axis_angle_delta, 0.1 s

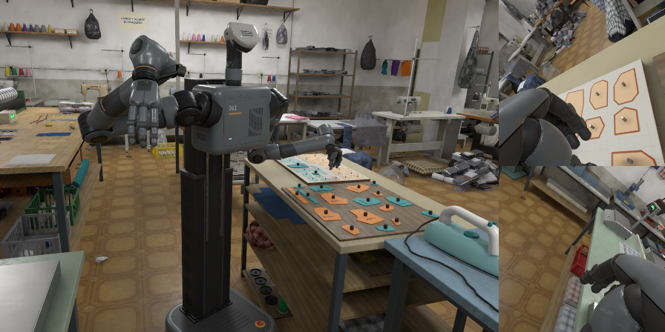R 331 -490 399, 0 0 -100, 82 -57 0, 96, tips 17 -13 122, 29 106 123, 6 107 125, -18 107 121. L 92 659 74, -9 4 -99, 8 -100 -5, 28, tips 17 -25 124, 26 -69 125, 6 -69 125, -13 -40 67. Base. Camera 1131 -904 583, -70 65 -28, 67 74 4

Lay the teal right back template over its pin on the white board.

right position: 0.0 0.0 0.0
left position: 5.1 -1.8 0.1; rotation: -0.13 -0.10 -0.99 9.2; gripper: 2.8; thumb: 0.0 0.0 0.0; index: 0.0 0.0 0.0; middle: 0.0 0.0 0.0; ring: 0.0 0.0 0.0
base: 0.0 0.0 0.0
